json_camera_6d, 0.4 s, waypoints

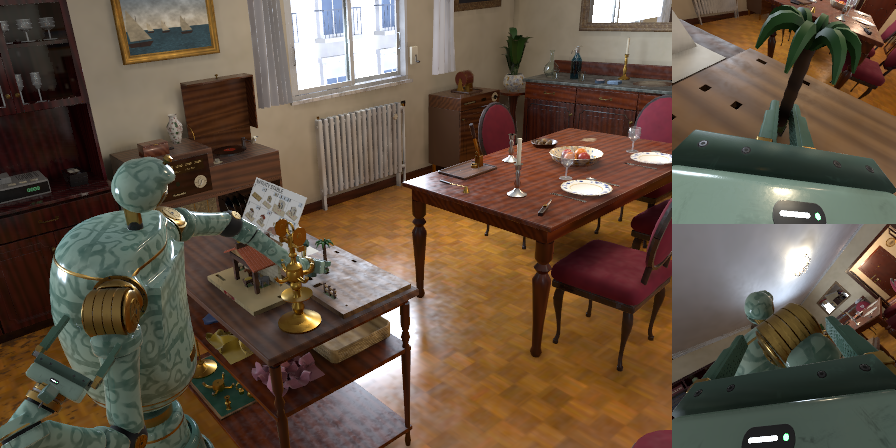R -503 228 1159, 41 -78 47, 88 48 3, 110. L -42 155 2237, 51 -1 86, 85 15 -51, 15. Base. Camera 1814, -7 -92 -38
{"right": {"position": [-0.503, 0.228, 1.159], "rotation": [0.247, -0.405, -0.880, 0.879, 0.476, 0.027], "gripper": 0.110}, "left": {"position": [-0.042, 0.155, 2.237], "rotation": [0.127, -0.989, -0.082, 0.848, 0.151, -0.508], "gripper": 0.015}, "base": [0.000, 0.000, 0.000]}

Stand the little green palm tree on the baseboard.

{"right": {"position": [-0.503, 0.229, 1.159], "rotation": [0.246, -0.404, -0.881, 0.879, 0.475, 0.027], "gripper": 0.110}, "left": {"position": [-0.053, 0.155, 2.198], "rotation": [0.155, -0.959, -0.236, 0.768, 0.267, -0.582], "gripper": 0.000}, "base": [0.000, 0.000, 0.000]}
